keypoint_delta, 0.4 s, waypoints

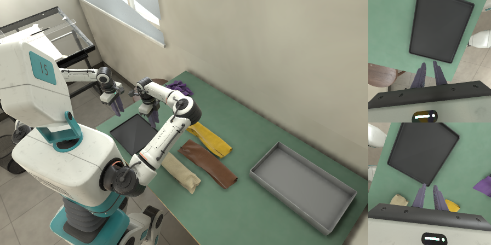R -223 933 803, 0 100 0, 42 0 91, 25. L -428 932 896, 0 100 0, -41 0 -91, 25. Base. Camera 1025, -6 76 65, 100 7 0

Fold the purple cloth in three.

L500500500 B517499480
